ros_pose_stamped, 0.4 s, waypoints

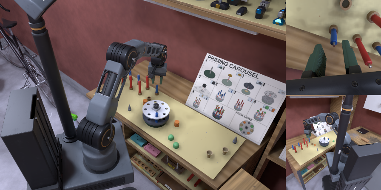R 430 371 110, -1 0 -100, -90 44 1, 32. Base. Camera 79 -675 922, 19 74 -64, 97 -26 -2
pose: {position: {x: 0.4303, y: 0.3707, z: 0.1097}, orientation: {x: 0.529, y: -0.848, z: -0.001, w: 0.006}}
gripper: {position: 0.0325}
base: {forward: 0.0000, left: 0.0000, turn_left: 0.000}

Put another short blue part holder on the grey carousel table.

pose: {position: {x: 0.4299, y: 0.3712, z: 0.0718}, orientation: {x: 0.529, y: -0.849, z: -0.002, w: 0.004}}
gripper: {position: 0.0332}
